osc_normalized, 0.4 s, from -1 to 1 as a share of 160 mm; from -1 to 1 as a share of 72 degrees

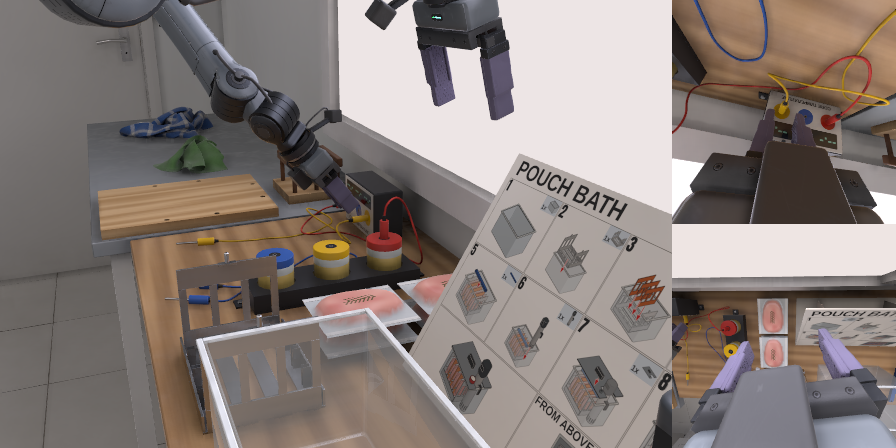R 306 -234 1128, 28 0 -96, 0 -100 0, 94. L 362 163 878, 59 -11 -80, 12 99 -5, 28. Base. Camera -232 -859 1274, 46 82 -35, 87 -50 -2

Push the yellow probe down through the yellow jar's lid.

[0.000, 0.000, 0.000, 0.000, 0.000, 0.000, -1.00, -0.274, 0.124, 0.144, -0.229, 0.198, 0.404, 0.41, 0.000, 0.000, 0.000]
